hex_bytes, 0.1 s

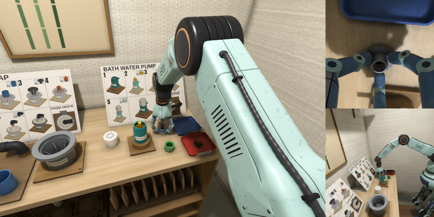R 12 528 594, 1 100 0, -6 0 -100, 29, tips 0 -23 147, 20 11 146, -20 11 146. Base. Camera 550, 2 57 82, 100 -3 0

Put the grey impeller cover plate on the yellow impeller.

800800800800800800D5A8008528067D07E080B83D7E280B800800800
